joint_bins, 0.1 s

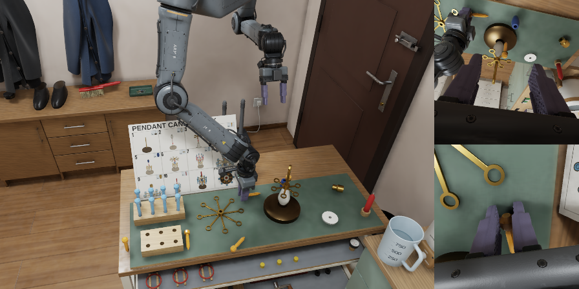R joints -4 21 -40 66 -20 -49 13, 248 -203 27, -1 -1 -100, -71 70 0, 19. L joints -18 19 -42 129 -11 -79 8, 254 6 354, 27 -31 -91, 75 66 0, 60. Torso joints 772. Base. Camera 592 -1057 1016, -37 69 -63, 87 49 2

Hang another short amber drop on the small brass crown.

125 131 131 138 123 124 130 27 128 128 128 128 128 128 128 163 128 128 128 128
